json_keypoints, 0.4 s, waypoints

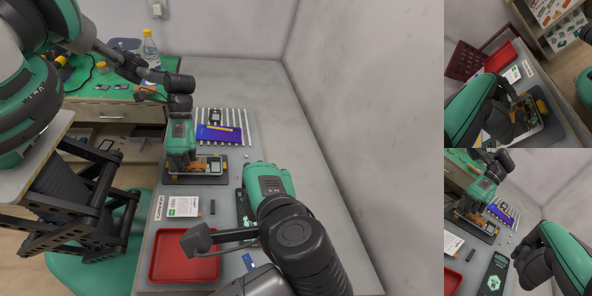R 533 -145 181, 0 26 -97, 1 97 26, 0, tips 21 44 81, 18 47 124, 6 44 74, -10 40 66, -22 38 60. L 369 20 55, 1 -3 -100, -3 100 -3, 7, tips 17 -31 106, 18 -62 108, 6 -43 74, -10 -41 65, -22 -39 59. Base. Camera 457 -335 538, 6 65 -75, 100 -2 6
{"right": {"points": [533.4, -176.0, 297.0, 532.9, -154.6, 178.5, 533.2, -135.3, 183.7], "thumb": [20.8, 44.2, 80.6], "index": [17.6, 47.2, 124.4], "middle": [6.1, 43.8, 74.2], "ring": [-9.8, 40.0, 66.1], "little": [-22.3, 38.4, 59.5]}, "left": {"points": [367.6, 23.7, 174.7, 368.8, 33.4, 54.4, 369.5, 6.8, 55.2], "thumb": [17.3, -31.4, 106.3], "index": [17.9, -62.5, 108.2], "middle": [6.4, -43.4, 73.9], "ring": [-10.1, -40.6, 65.1], "little": [-21.8, -39.2, 59.1]}, "base": [0.0, 0.0, 0.000]}

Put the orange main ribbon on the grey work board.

{"right": {"points": [533.5, -176.2, 296.8, 533.2, -154.7, 178.3, 533.4, -135.4, 183.5], "thumb": [20.8, 44.3, 80.6], "index": [17.5, 47.9, 124.9], "middle": [6.2, 43.7, 73.8], "ring": [-10.2, 39.8, 66.4]}, "left": {"points": [365.2, 24.0, 173.4, 365.6, 33.6, 53.1, 366.0, 6.9, 53.9], "thumb": [17.7, -30.9, 106.2], "index": [17.7, -62.2, 108.3], "middle": [6.4, -43.5, 74.1], "ring": [-10.2, -40.5, 66.2], "little": [-20.7, -39.3, 60.0]}, "base": [0.1, 0.1, 0.000]}
